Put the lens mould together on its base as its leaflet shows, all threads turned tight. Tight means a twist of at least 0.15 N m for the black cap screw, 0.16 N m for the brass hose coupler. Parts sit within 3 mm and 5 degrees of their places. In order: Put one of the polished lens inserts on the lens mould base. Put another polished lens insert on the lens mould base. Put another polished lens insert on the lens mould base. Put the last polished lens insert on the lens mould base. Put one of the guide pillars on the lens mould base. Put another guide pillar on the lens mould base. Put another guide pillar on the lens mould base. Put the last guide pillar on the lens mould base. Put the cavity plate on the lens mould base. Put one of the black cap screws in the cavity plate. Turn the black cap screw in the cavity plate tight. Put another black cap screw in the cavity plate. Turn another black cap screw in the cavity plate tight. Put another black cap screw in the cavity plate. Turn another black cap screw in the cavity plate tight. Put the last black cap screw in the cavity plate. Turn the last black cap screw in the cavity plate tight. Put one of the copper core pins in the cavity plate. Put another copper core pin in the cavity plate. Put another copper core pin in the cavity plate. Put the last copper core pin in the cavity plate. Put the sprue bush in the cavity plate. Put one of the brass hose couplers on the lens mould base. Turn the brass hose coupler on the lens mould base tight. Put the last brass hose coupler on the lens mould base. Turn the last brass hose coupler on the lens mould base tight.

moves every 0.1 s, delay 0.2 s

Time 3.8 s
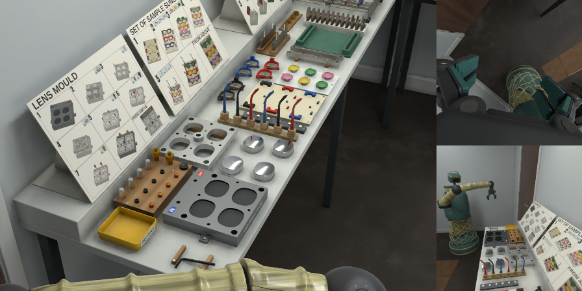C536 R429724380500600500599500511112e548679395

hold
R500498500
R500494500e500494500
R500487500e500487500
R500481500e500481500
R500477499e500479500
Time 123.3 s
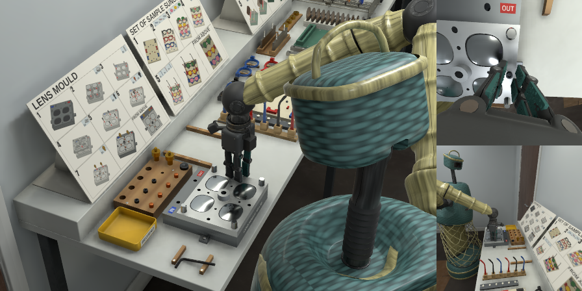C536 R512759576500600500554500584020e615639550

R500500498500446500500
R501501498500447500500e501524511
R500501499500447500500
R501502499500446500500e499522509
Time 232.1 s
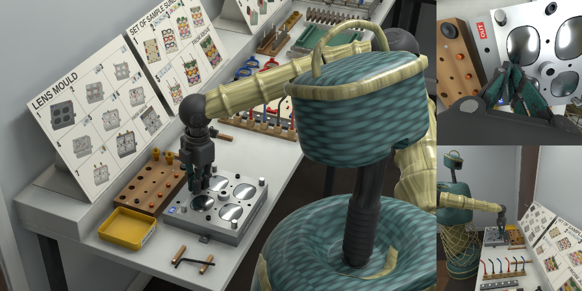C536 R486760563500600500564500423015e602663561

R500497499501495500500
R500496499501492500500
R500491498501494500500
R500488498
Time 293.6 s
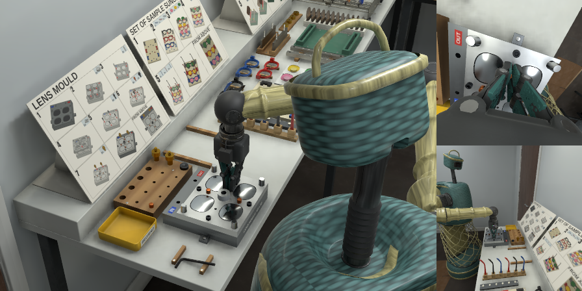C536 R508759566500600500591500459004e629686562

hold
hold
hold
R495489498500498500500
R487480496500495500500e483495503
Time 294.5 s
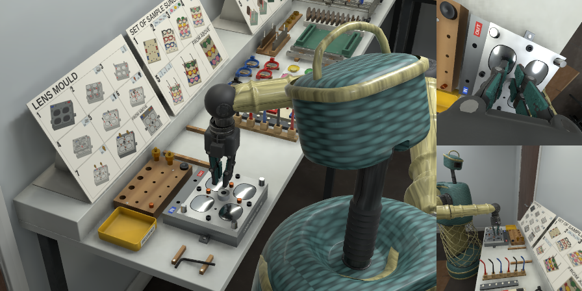C536 R499754564500600500596500471016e623684563

R451501485500479500500e444505503
R450499486501479501500e444506501
R450500486501479501500e445508499
R452502485500479501500e447510497
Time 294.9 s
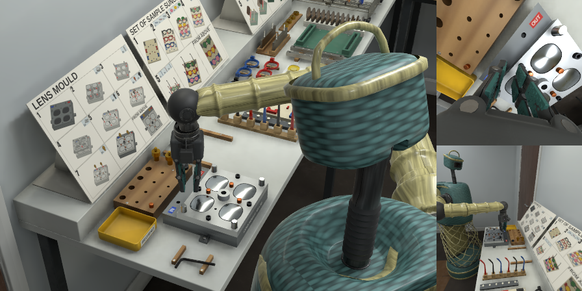C536 R477753558501600499600499502022e601683565

R458505487500482501500e455512496
R467509490500486501500e463514496
R482516494500492501500
R494519498501497501500
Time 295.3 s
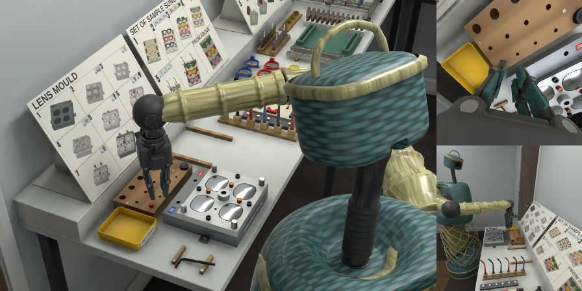C536 R458755553501600499595500530022e580685564

R500513499
hold
R501500499
hold
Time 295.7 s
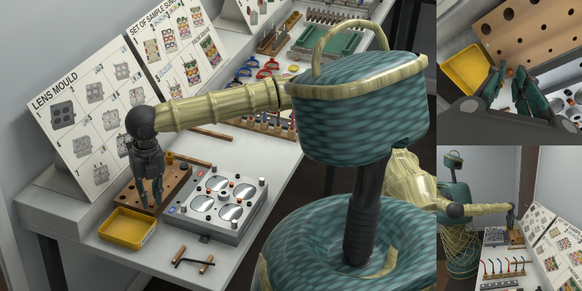C536 R454761552500600500594500535022e575688563

hold
hold
hold
R500507499
R501514499500500500478e494515500
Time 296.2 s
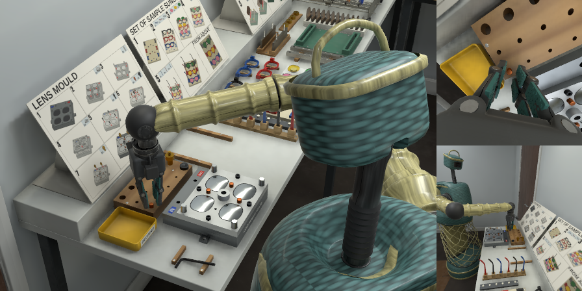C536 R455761552500600500594500535022e575688563

R501512499
hold
hold
hold
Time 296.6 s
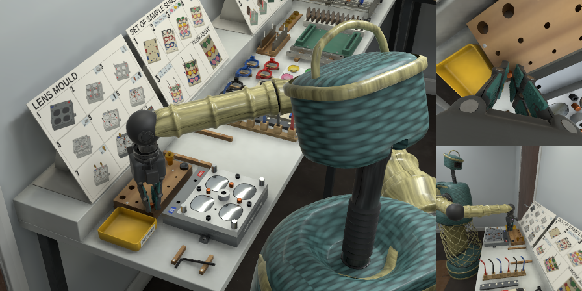C536 R455765552500600500594500535006e575690564

hold
hold
R501487499500496500500
R501474499500489500500e497494499
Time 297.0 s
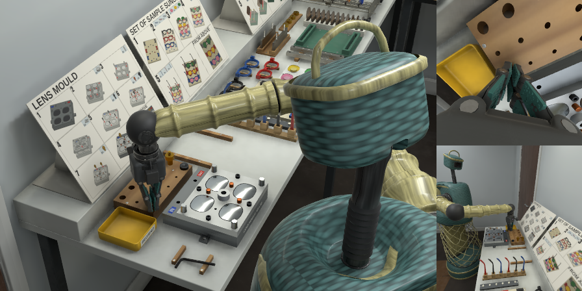C536 R455764552500600500594500535004e575690564

R503465499500476500500e499492499
R509466497500465500500e505492500
R525475494500468500500e518494502
R542486491500477500500e535501505
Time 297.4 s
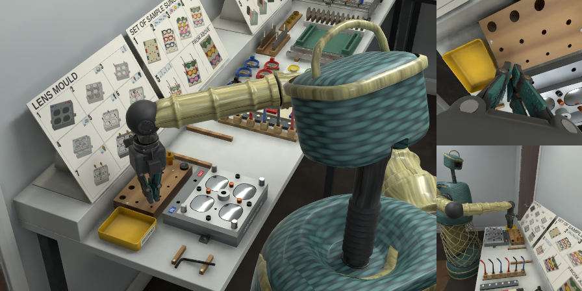C536 R455755552500600500586500551004e576686563

R552494489500484499500e543504505
R554499488499487499500e543504503
R553501488499488499500e544505501
R551501489499488499500e544507500
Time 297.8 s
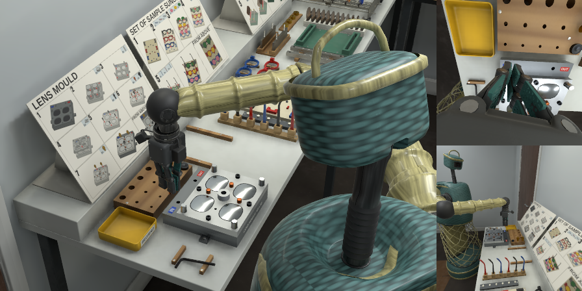C536 R471747549499600501560500580004e592683565

R544504491500489499500e536508499
R534508493500492499500e526510499
R520514495499496499500
R508517497
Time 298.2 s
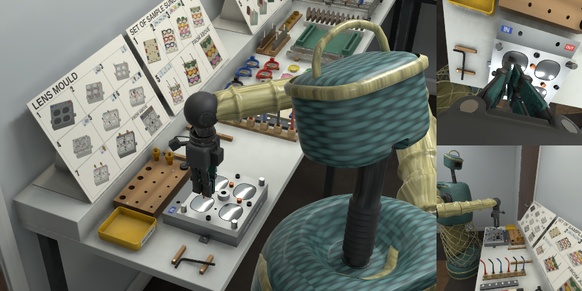C536 R492748545499600500545500589004e612683565

R502513498
hold
hold
hold
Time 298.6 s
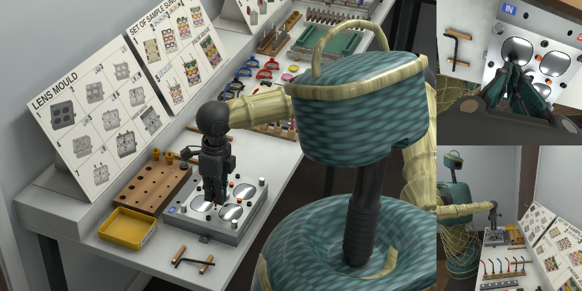C536 R497754544500600499541501591004e617686564

hold
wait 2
R500503498
R500506498
R500507499
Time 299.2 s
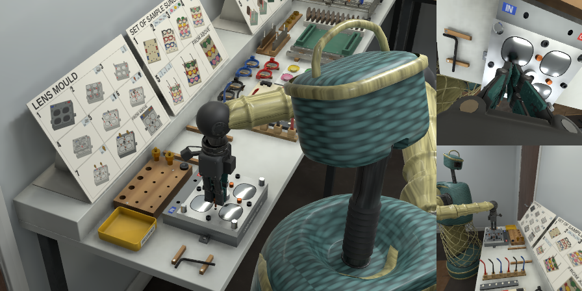C536 R497753544500600499542501591004e617686564

R500506499
R500504499
hold
hold
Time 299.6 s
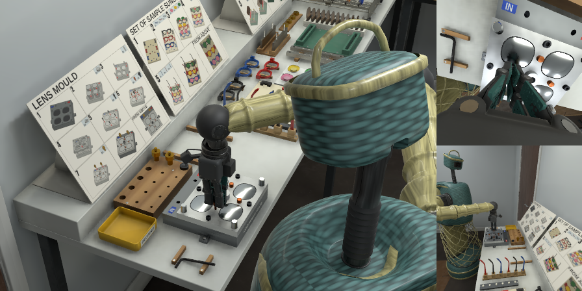C536 R497756544500600499542500591004e616687565

hold
R500506498e496511502
R500511498
R500510499
hold
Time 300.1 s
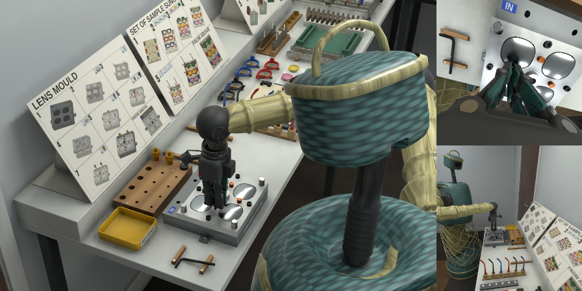C536 R497757544500600499542500591004e616688565

hold
R500501499501500500510
hold
R500501499500500500500
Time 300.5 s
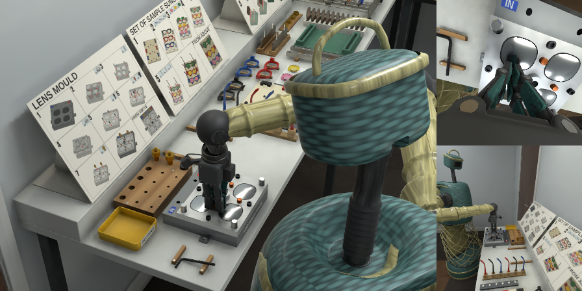C536 R497759544500600499542500591004e616689565

hold
hold
hold
R498487503
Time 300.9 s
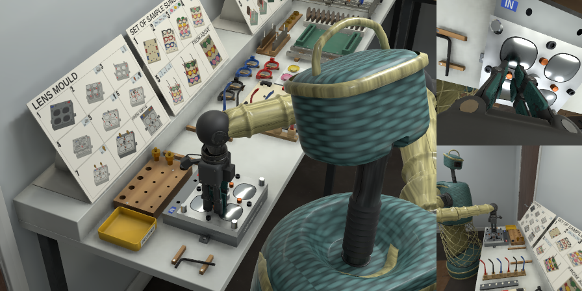C536 R497759544500600500542500591016e616689565

R495475510e494493500
R488479526e489498501
R481493540500500500522e481503502
R477500549e476506503
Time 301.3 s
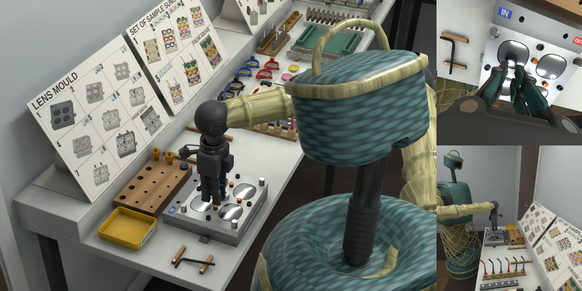C536 R495753547500600500541500591016e616686565

R477501549e473507503
R478500548e470507503
R478501547e469507502
R478502548e468506501
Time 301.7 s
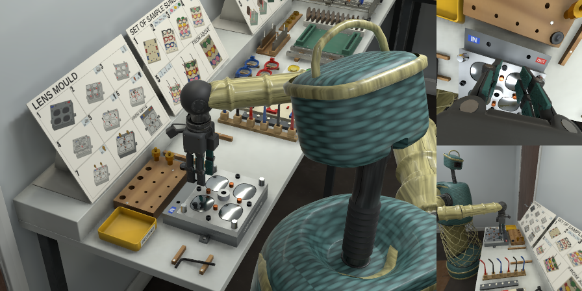C536 R486752568500600499542501591038e609687565

R479503546e464509501
R482507537e467512501
R487516526
R493522513
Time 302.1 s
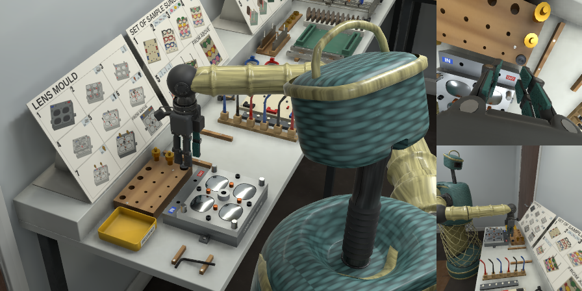C536 R476753588500600499542501591038e598688566

R498522504
R500514499
hold
hold
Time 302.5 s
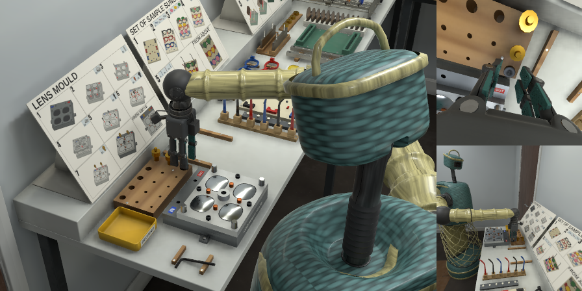C536 R474761594500600499542501591038e593691566

hold
hold
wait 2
R501507499e491511500
R501513499501500500462e492515500
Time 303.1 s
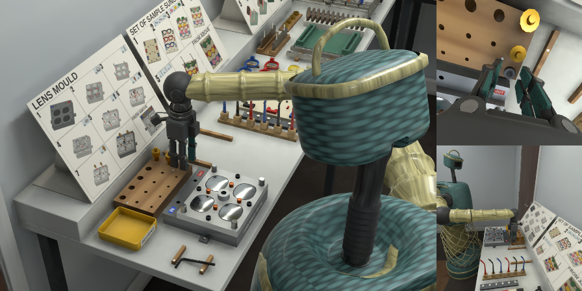C536 R474761594500600500542500591038e593692566

R501511499
R501504499
hold
hold
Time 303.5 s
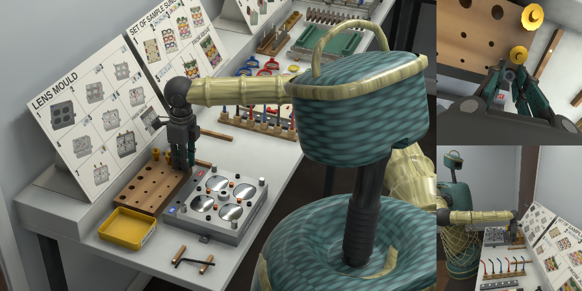C536 R474765594500600501542500591022e593694566

hold
R500490499
R500477499
R501466498e493491499
R503463495e495491499
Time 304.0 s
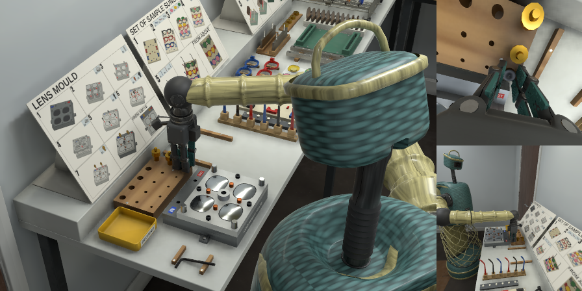C536 R474764594500600501542500591022e593693566

R510468485e504490499
R519474473e512492500
R526483464e520497500
R529491459e525498499
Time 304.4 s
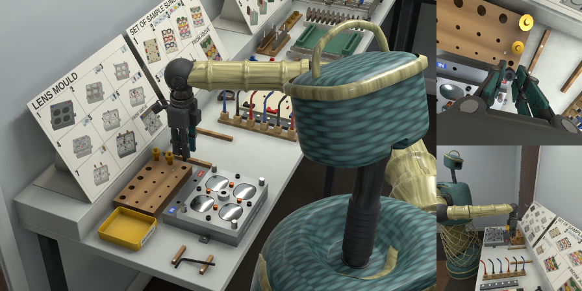C536 R476749591500600501542499591022e596686566

R530496458e523502499
R530496458e524500498
R530496458e521502498
R529496459e520501497
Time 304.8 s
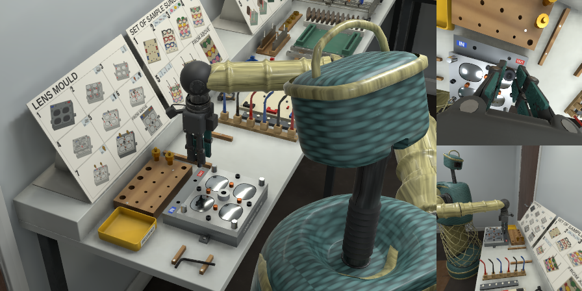C536 R488744575499600502542499591022e610683565

R524499466e515503498
R518504474e509505499
R510511484e502509501
R504516493
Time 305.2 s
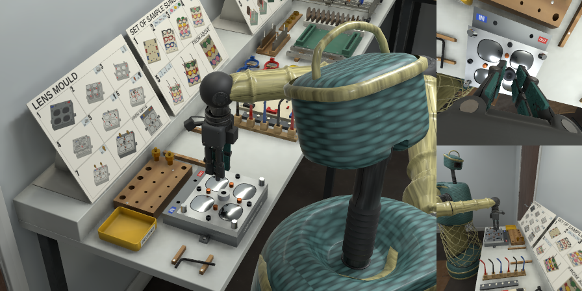C536 R500742559499600502542499591022e622682563

R501511498
hold
hold
hold
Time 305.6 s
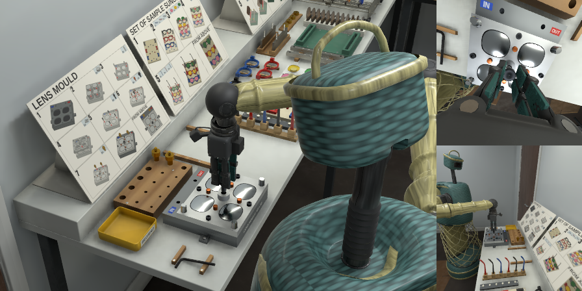C536 R502747555500600501542500591022e624684563

R500501499
hold
hold
hold
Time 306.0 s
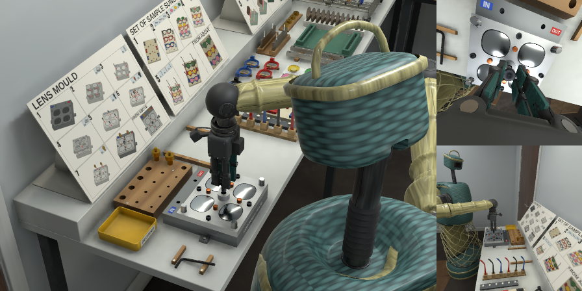C536 R503747555500600501542499591022e624684563

R500502499
R500505499
R500507499
R500506498
R500503498
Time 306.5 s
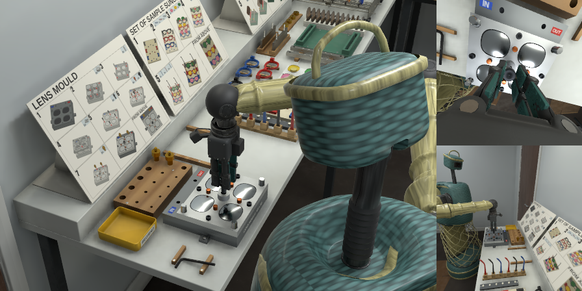C536 R503748555500600501542499591022e624684563

R500501499
hold
hold
R500507499
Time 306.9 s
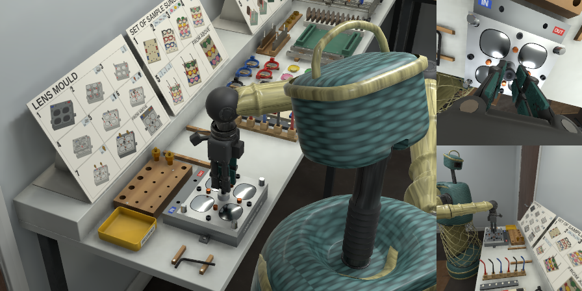C536 R502750555500600501542499591022e624685563

R500514498e493514503
R500514499e493515503
R501510499e495510502
R501505498e493504501
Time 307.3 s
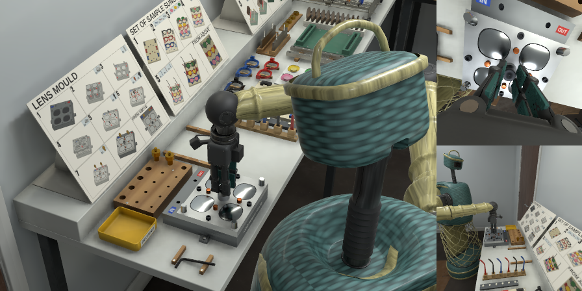C536 R502754555500600501542499591022e624687563

Re493502501
hold
R500501499
R500501499500500500512
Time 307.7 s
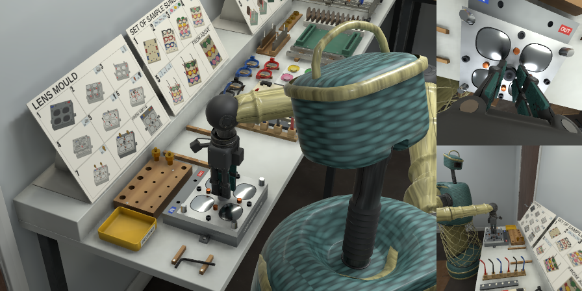C536 R502755555500600501542499591022e624688563

hold
hold
hold
hold
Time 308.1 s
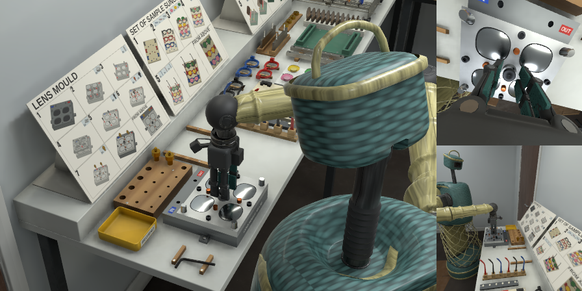C536 R502755555500600500542500591034e624688563

hold
R495491505
R489484512
R478486523e474499504
R470493532500500500504e463506506
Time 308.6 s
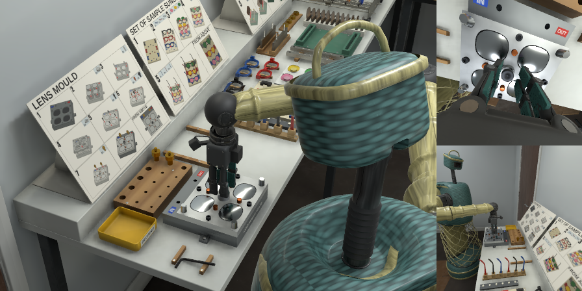C536 R501753557500600501542500591034e623687564

R466497537e460505505
R465497538e458503504
R466497537e456505503
R466495537e455505502
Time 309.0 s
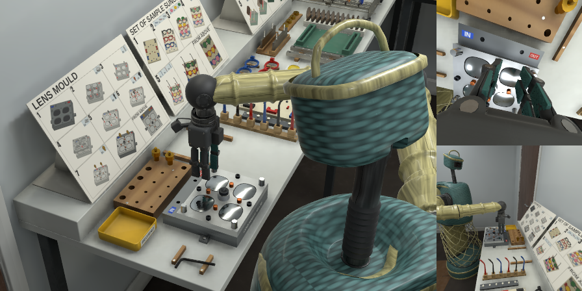C536 R488750571500600500542500591038e612686565

R466498537e454506500
R466497537e451506499
R469499534e452508498
R473502528e457509497
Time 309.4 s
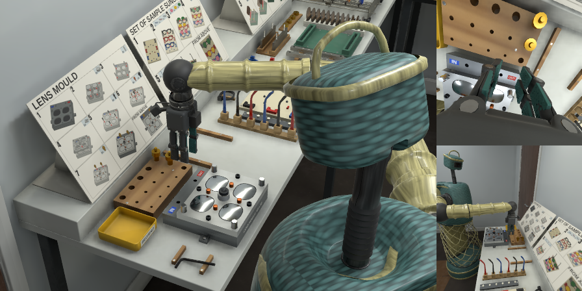C536 R473748588500600499542501591038e596686565

R484511517e468513498
R493516507
R499512502
hold
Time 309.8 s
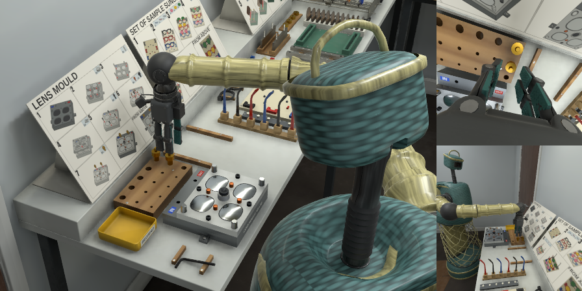C536 R464751598501600499542500591038e582687565

R500500498
hold
R501501499
hold
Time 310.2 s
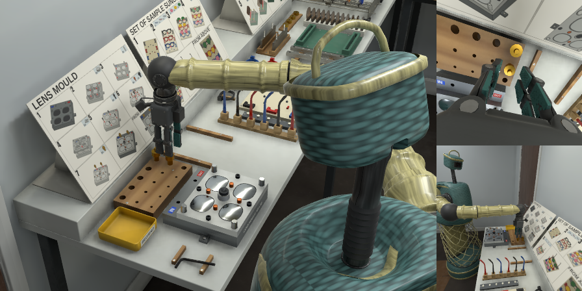C536 R464752598500600500542500591038e582689565

hold
hold
R500507499
R501514499
R501517499
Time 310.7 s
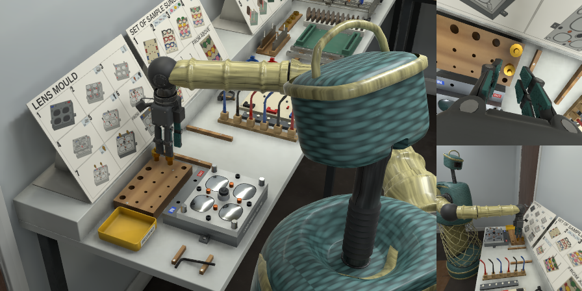C536 R464753598500600500542500591038e582689565

R501515499e488516500
R500509499
R500503499
hold
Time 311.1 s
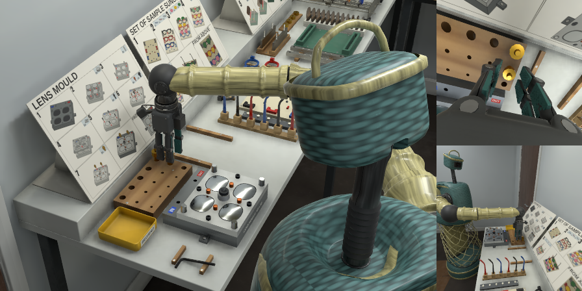C536 R464759598500600500542500591038e582692565

R501500498500499500462
hold
R500500499
hold
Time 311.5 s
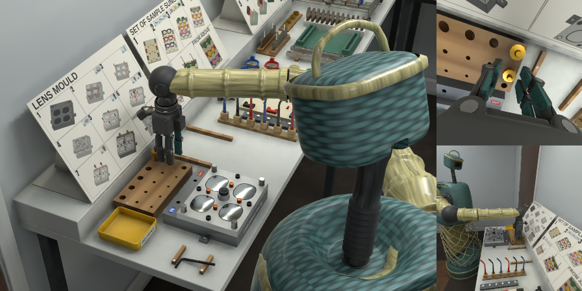C536 R464760598500600500541500591038e582692565

hold
hold
R501495499
R501489499500498500500
R501480496500487500500
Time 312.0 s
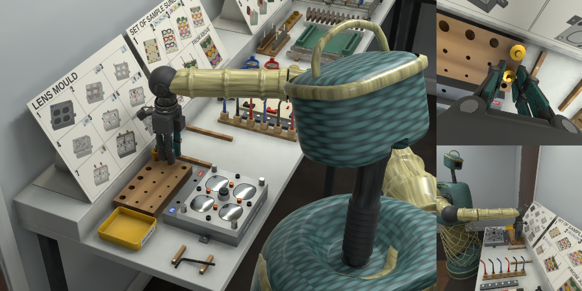C536 R464760598500600500541500591023e582692565

R501474492500473500500e491497499
R502479488500462500500e495500499
R503490484500456499500e497504499
R504496480500454499500e497505500
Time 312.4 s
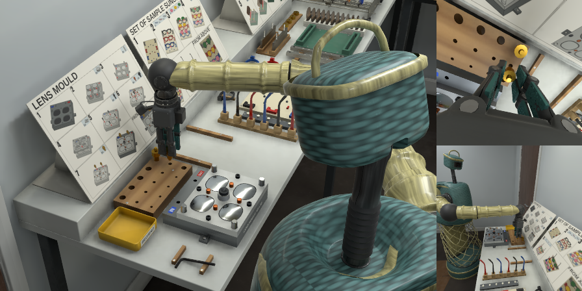C536 R464752597500600500522500598023e583689565

R504497477499453500500e498507501
R504497475499452500500e498507501
R505499475500452500500e500505500
R505499476500453500500e500505500
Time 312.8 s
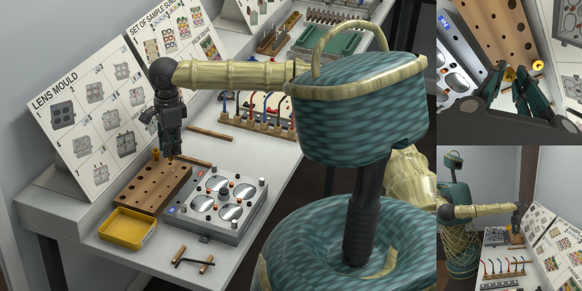C536 R466749589500600500455500590023e586688565

R505498476499453500500e500506500
R504496476499452500500e497507501
R505498475499452499500e497509501
R505498475500453500500e499505500
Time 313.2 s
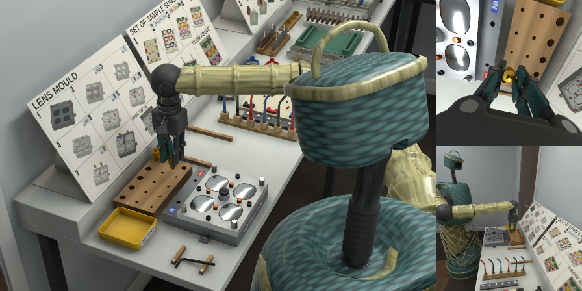C536 R468748579500600500408500538023e590688565

R505500475500453500500e498507500
R505497476499452500500e497506500
R504496476499452500500e497504500
R504499476500453500500e497509501
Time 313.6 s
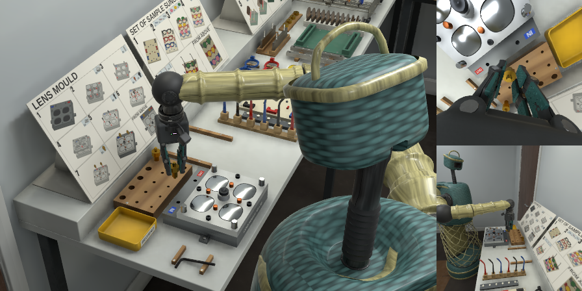C536 R470748569500600501405500469023e592689566

R504498478500456500500e497508501
R503502482499464500500e494505500
R503506486499473499500e495508500
R502509491500485500500e494510500
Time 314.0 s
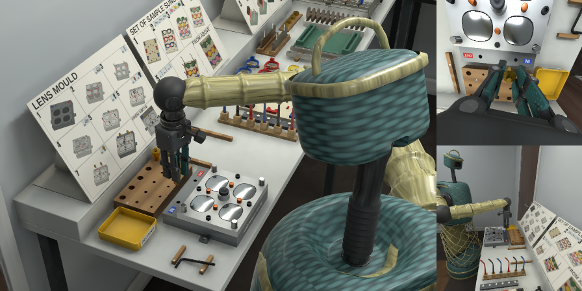C536 R472746559500600501447500415023e593690566

R501514495500495500500e496514501
R501511498e495512501
R500504499e494504500
Re496506500
